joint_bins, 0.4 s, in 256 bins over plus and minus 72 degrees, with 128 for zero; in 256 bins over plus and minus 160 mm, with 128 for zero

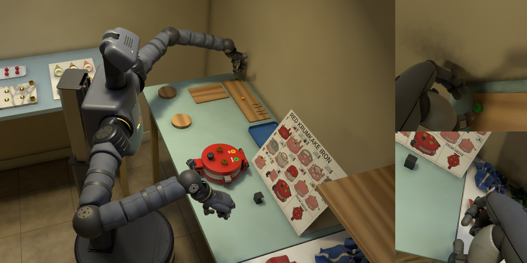R joints 114 94 -103 121 83 -65 19, 451 -397 182, 0 1 -100, 98 18 0, 12, tips 18 28 107, 17 66 108, 7 43 74, -10 40 66, -21 39 59. L joints 102 69 -122 59 74 -49 54, 566 685 68, -1 0 -100, -61 -79 1, 26, tips 15 -26 124, 24 -67 126, 6 -67 125, -10 -40 66, -22 -39 60. Torso joints 685. Base. Camera 373 -1249 1295, 0 75 -66, 100 4 4

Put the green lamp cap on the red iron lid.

128 128 128 128 128 128 128 33 128 128 128 128 128 128 128 128 128 128 128 128 128 128 128 120 126 128 125 129 134 131 69 128 128 128 128 128 128 128 128 128 128 128 128 128 128 128 128 128 128 128
